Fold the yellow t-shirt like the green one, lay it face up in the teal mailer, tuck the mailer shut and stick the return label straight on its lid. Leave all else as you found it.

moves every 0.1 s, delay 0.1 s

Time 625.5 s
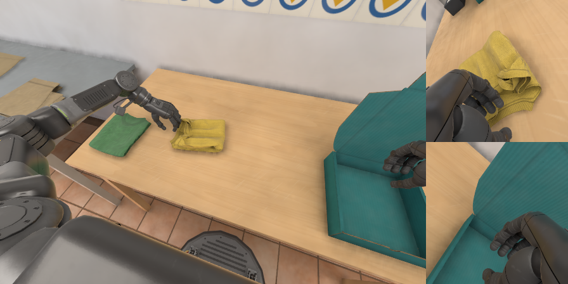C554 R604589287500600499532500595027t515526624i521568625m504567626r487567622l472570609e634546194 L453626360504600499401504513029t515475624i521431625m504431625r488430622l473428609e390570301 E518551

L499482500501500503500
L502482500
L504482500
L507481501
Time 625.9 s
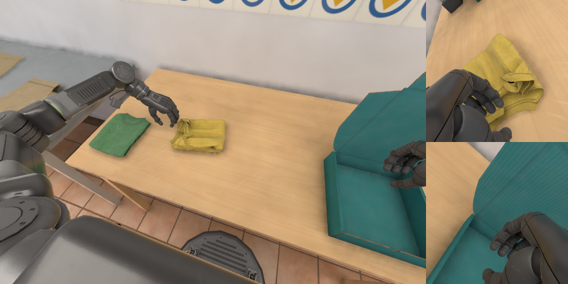C554 R604589287500600499532500595027t515526624i521568625m504567626r487567622l472570609e634546195 L452619360500600500401500513029t515475624i521431625m504431625r488430622l473428609e390567302 E518551

L510480501
L512480500
L513480500
L509487499
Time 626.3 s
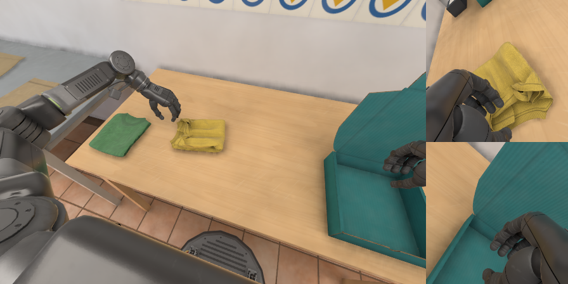C554 R604589287500600499532500595027t515526624i521568625m504567626r487567622l472570609e634546194 L456611361500600500401500513029t515475624i521431625m504431625r488430622l473428609e391566304 E518551

L504494499
hold
hold
L509500499500500502500t500503500i500497500m500497500r500497500l500497500
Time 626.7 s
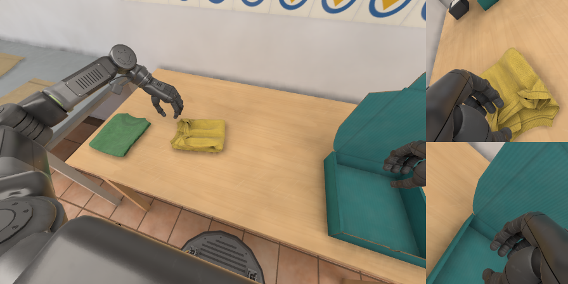C554 R604589287500600499532500595027t515526624i521568625m504567626r487567622l472570609e634546194 L458609361500600500401500513029t515475624i521431625m504431625r488430622l473428609e392566304 E518551

L520500498500500504500
L530501496500500506500m500497500
L533501496501500506500e517500515
L536503495501500507500e521499517
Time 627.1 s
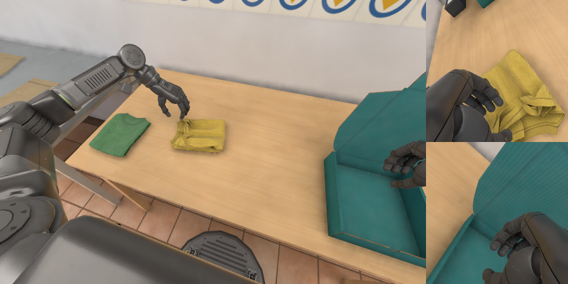C554 R604589287500600499532500595027t515526624i521568625m504567626r487567622l472570609e634546195 L465609360495600500401495513035t515478624i521428625m504429625r488427622l473426609e396566307 E518551

L538504495501500508500
L540505494501500508500
L540507494502500508500
L539508495502500509500
